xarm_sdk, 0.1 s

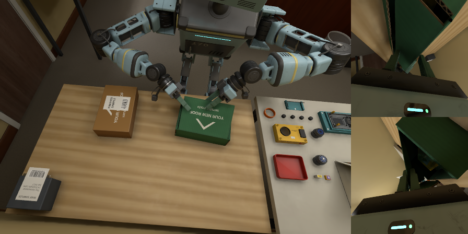R 532 -69 127, 53 77 -36, -56 0 -83, 7. L 499 19 140, 35 -61 -71, 89 -1 45, 50. Base. Camera 954 -96 805, -48 -3 -88, -15 99 5
right.set_servo_cartesian([532.3, -69.4, 127.2, -113.2, 25.3, -44.9])
right.set_gripper_position(50)
left.set_servo_cartesian([498.8, 19.2, 139.5, 147.5, 32.7, 70.2])
left.set_gripper_position(383)
base.move(0.0, 0.0, 0.0)

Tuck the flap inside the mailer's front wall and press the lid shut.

right.set_servo_cartesian([527.9, -68.8, 121.9, -110.8, 23.4, -43.9])
right.set_gripper_position(11)
left.set_servo_cartesian([498.8, 19.1, 128.6, 147.8, 32.6, 70.5])
left.set_gripper_position(379)
base.move(0.0, 0.1, 0.0)
